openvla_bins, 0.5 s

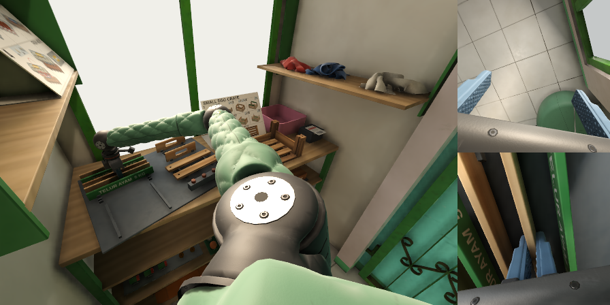R -529 120 933, -1 83 56, 67 42 -61, 8. L -527 730 5, -11 89 44, 7 -44 90, 110. Base. Head -72 34. Camera 659, 1 -83 -56

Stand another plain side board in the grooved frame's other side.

139 60 84 128 128 128 0 128 128 128 128 128 128 255 128 128 128 128 128
